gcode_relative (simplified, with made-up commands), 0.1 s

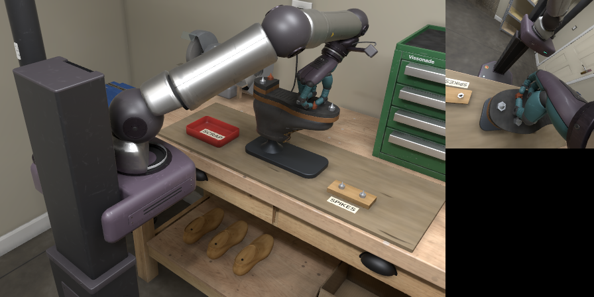R 521 -167 216, -1 0 -100, -94 34 1, 4, tips 17 33 106, 18 59 108, 7 45 63, -10 43 56, -22 42 51. Base. Camera -453 -669 727, 66 55 -51, 65 -76 1

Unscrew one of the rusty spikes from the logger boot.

G91 G1 X1.3 Y-0.1 Z5.5 A-0.1 B0.0 C-5.6 S7.8
M100 (thumb) 0.7 -3.0 0.1
M100 (index) 0.5 2.2 0.2
